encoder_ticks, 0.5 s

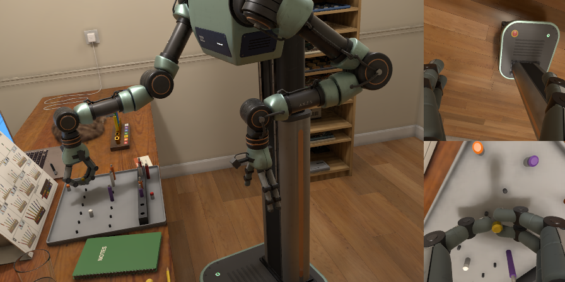R joints 31 -8 55 -8 -87 158, 572 -163 799, -1 -1 -100, -89 -46 1, 1, tips 0 -10 129, 12 7 130, -12 8 131. L joints -57 14 141 8 -83 101, 131 261 840, 0 0 -100, 0 -100 0, 126, tips 0 75 145, 12 -74 147, -12 -74 147. Torso joints 788. Base. Camera 586 1108 1429, -33 -85 -40, -91 40 -9
2406,1954,2673,1963,1057,3841,1,0,-10,129,12,7,130,-12,8,131,1398,2206,3649,2135,1105,3195,126,0,75,145,12,-74,147,-12,-74,147,788,0,0,2048

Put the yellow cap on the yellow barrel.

2297,2065,2956,2017,860,3774,0,0,-6,127,12,4,129,-12,4,129,1399,2206,3649,2135,1104,3194,126,0,75,145,12,-74,147,-12,-74,147,788,0,0,2048
